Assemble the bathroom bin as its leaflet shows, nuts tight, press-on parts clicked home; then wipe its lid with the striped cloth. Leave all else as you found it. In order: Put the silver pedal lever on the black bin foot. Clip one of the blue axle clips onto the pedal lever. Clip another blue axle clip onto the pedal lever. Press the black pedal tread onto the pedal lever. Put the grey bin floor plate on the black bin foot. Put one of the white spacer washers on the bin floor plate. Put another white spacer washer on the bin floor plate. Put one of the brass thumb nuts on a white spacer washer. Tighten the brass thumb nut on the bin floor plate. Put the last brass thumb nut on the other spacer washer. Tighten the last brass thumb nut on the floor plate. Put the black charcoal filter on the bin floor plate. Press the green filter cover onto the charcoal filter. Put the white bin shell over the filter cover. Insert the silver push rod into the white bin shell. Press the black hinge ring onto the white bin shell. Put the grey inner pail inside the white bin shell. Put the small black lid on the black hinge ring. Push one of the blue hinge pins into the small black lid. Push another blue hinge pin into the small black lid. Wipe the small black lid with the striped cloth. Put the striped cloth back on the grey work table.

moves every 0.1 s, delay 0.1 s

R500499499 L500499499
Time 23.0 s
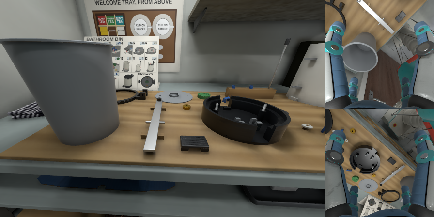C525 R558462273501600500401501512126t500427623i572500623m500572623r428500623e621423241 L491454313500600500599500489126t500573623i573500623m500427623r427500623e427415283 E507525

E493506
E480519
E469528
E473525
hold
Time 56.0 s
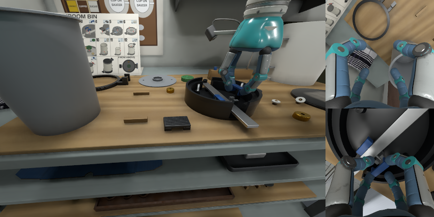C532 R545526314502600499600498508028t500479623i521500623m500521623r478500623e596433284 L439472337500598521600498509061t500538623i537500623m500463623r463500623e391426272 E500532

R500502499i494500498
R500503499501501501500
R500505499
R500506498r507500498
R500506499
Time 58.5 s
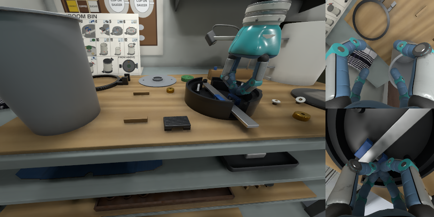C532 R545529314501600500600499508006t500489622i514500621m500508621r487500621e596434285 L439472337500598521600498509061t500538623i537500623m500463623r463500623e391426272 E500532

Rt500501500i500500501m500500501r500500501
R500498500500500501500t500499501i498500501m500502501r502500501
Rt500499500
R500500499
R500502499i499500500
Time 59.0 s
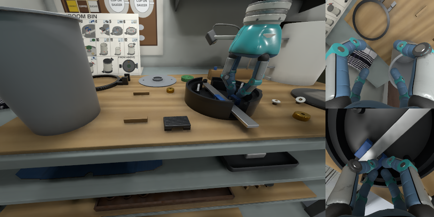C532 R545528314500600500600500508012t500487623i514500624m500512623r487500624e596434285 L439472337500598521600498509061t500538623i537500623m500463623r463500623e391426272 E500532

R500505499
R500507499
R500508499499500500500
R500511499r499500500
R500511499
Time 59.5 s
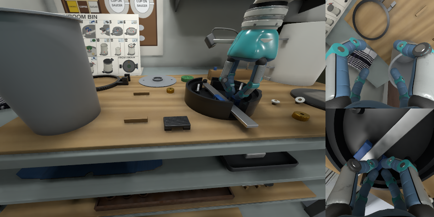C532 R544530315500600500600500507012t500487623i513500623m500513623r487500622e596435286 L439472337500598521600498509061t500538623i537500623m500463623r463500623e391426272 E500532

R500512498
Ri501500501
Rr500500502
Ri501500502
hold
Rt500495500i506500502m500505500r495500503 L501499501
Ri507500502r494500503 L506502499500502500500
R500510499i508500503r493500503 L512505497499506501500
R500508499t500499500r492500504 L523510494498510502500
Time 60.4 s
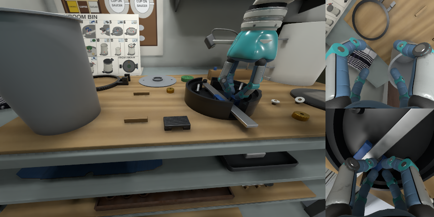C532 R544530315500600500600500507020t500483623i514500621m500516623r487500621e596435286 L440473336500598521600498507061t500538623i537500623m500463623r463500623e392426273 E500532

R500506499i508500504r491500504 L533514492498514503500
R500504499i509500504r490500504 L539516489498517503500
R500503499i510500505r489500505 L540517488498518503500
R500502499i511500505r488500505 L540518487498518503500
R501501499i512500505r487500505 L541518487498518503500e526503514
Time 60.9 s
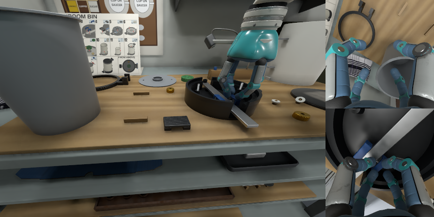C532 R544530314500600499600500507022t500482623i514500622m500518623r487500622e596435286 L459481331500599517598504478061t500538623i537500623m500463623r463500623e402428280 E500532

R501497498i512500505r487500505 L540520486497518503500e527503513
R502491498500499500500i512500504r487500504 L537522485497518503500
R506477499502498500500i505500501r494500502 L533525482498518502500
R510462499504496500500i495500498r505500498 L528528479498518502500
R516453499505494499500i493500497r508500497e518477476 L525529478498518502500
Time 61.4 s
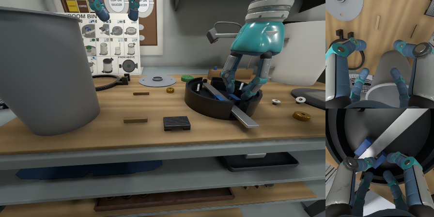C532 R546523314500600501600500510022t500482623i525500626m500518623r474500626e600430281 L479494323500599512584507447061t500538623i537500623m500463623r463500623e415432287 E500532

R520450499505493499500t500498500i496500498m500502500r505500497e520477472 L523529479498518501500
R521448499505493499500 L519527481497518501500
R520449499505493499500 L516524483497518501500
R521448499506492499500 L515522484498519501500
R521448499506492499500 L514522485498519501500
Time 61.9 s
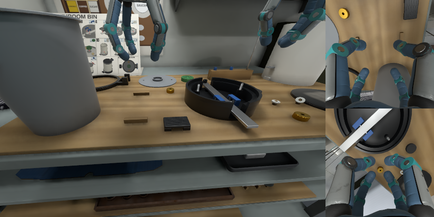C532 R557497315500599511597497523025t500480623i520500624m500519623r481500623e613421265 L490510313500600507561506421061t500538623i537500623m500463623r463500623e423440292 E500532

R520450499505493499500e514492474 L514521485498518501500
R518454499505494499500e511493477 L514521486498518500500
R514465499504495499500 L513521485498518500500
R509478499502497499500 L513521485498518501500
R504490499 L513520486498517501500
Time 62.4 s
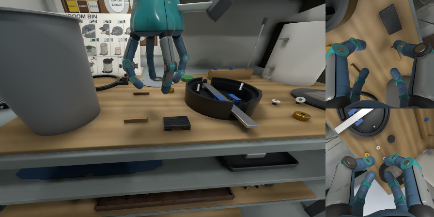C532 R566474315500598520594494533026t500480623i520500624m500520623r480500623e619419254 L498522305501600503530503405061t500538623i537500623m500463623r463500623e430448295 E500532

L512518487498516501500
L509513490498512501500
R500499499501500500500 L506508494499507500500
L502504497500503500500
R499498499500500500500 L500501498500501500500
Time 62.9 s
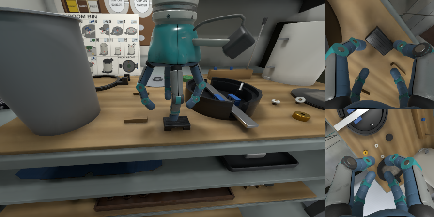C532 R567473315500598521594493534026t500480623i520500624m500520623r480500623e619419254 L503530300500600500508500400061t500538623i537500623m500463623r463500623e435453296 E500532

hold
hold
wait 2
R500500499
hold
hold
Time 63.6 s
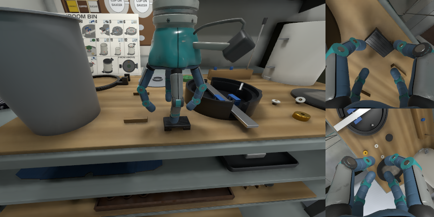C532 R567473315500598520594493534026t500480623i520500624m500520623r480500623e619419254 L503530300500600500507500400061t500538623i537500623m500463623r463500623e435453296 E500532

hold
L502502497
L504507495
L506513494e510504500
L506515494e511505500
L504512496e505508501
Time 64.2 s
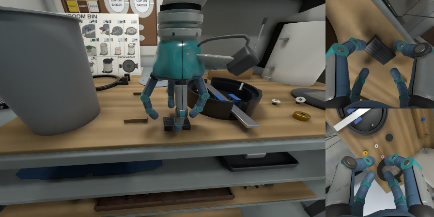C532 R567473315500598520594493534026t500480623i520500624m500520623r480500623e619419254 L505535298500600500507500400061t500538623i537500623m500463623r463500623e438455296 E500532

L501508498e501506501
Le501502500
hold
hold
Lt500496500i496500500m500504500r504500500
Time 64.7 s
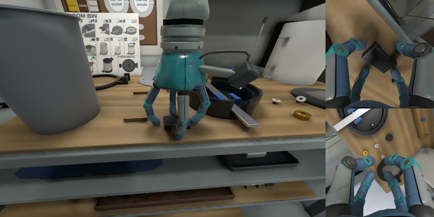C532 R567472315500598520594493534026t500480623i520500624m500520623r480500623e619419254 L505537297500600500507500400061t500538623i537500623m500463623r462500623e439455296 E500532

Lt500495500i495500500m500505500r505500500
Lt500495500i495500500m500505500r505500500
Lt500495500i495500500m500505500r505500500
Lt500495499i494500499m500506499r506500499
Lt500486495i480500493m500520493r520500493
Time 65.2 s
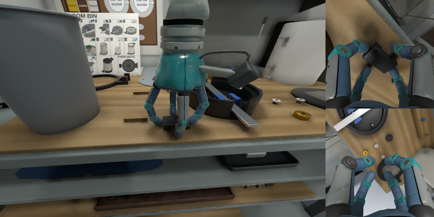C532 R567472315500598520594493534026t500480623i520500624m500520623r480500623e619419254 L505537297500600500507500400047t500530623i531500623m500470623r468500623e439456296 E500532

Lt500500501i499500500m500501500r502500500
Lt500504502m500495502
Lt500507502m500491503
Lt500503500r502500500
Lt500501500r503500500
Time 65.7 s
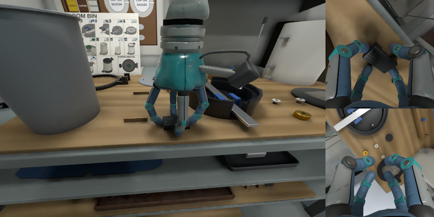C532 R567472315500598520594493534026t500480623i520500624m500520623r480500623e619419254 L505537297500600500507500400047t500531623i532500623m500470623r468500623e439456296 E500532

Li498500500
hold
Lr503500500
L500500500i497500500
Li497500499r504500499
hold
Li496500499
hold
Lr504500499
hold
L500497499i495500499r505500499
L500492499
L500482499
L500473499
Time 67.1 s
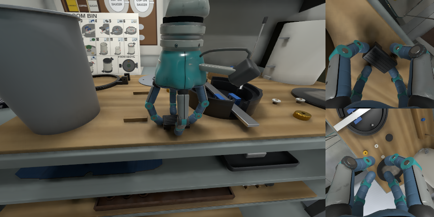C532 R567472315500598520594493534026t500480623i520500624m500520623r480500623e619419254 L505535297500600500507500400047t500531623i531500623m500470623r469500623e438454296 E500532

L499473499r505500499
L500477499i495500499
L500486500
Li494500499
L500498499r506500499
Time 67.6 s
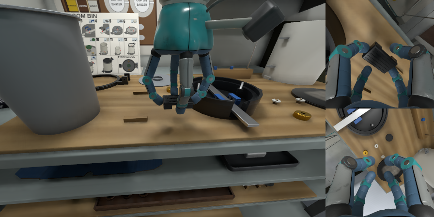C532 R567472315500598520594493534026t500480623i520500624m500520623r480500623e619419254 L505525297500600500507500400047t500531623i531500623m500470623r469500623e436449295 E500532

Li494500498
hold
hold
B500500501
B499500503
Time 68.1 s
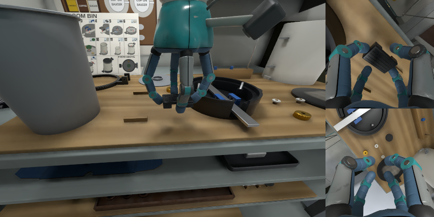C532 R567472315500598520594493534026t500480623i520500624m500520623r480500623e619419254 L505525297500600500507500400047t500531623i531500623m500470623r469500624e436449295 E500532

Li494500499r507500498 B499500506
B498500510
B497500513
B497501515
Li493500498 B497501516
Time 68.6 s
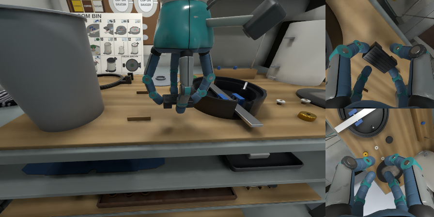C532 R567472315500598520594493534026t500480623i520500624m500520623r480500623e619419254 L505525297500600500507500400047t500531623i531500623m500470623r469500623e436449295 E500532

B496502517
Lr507500498 B496502518
Li493500498 B496503519
B496504519
B496505519
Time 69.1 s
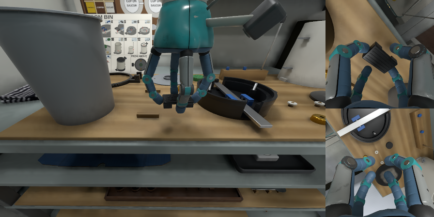C532 R567472315500598520594493534026t500480623i520500624m500520623r480500623e619419254 L505525297500600500507500400047t500531623i531500623m500470623r469500623e436448295 E500532

Li492500498 B496505519
B497506518
B497506517
B497507513
B498508511
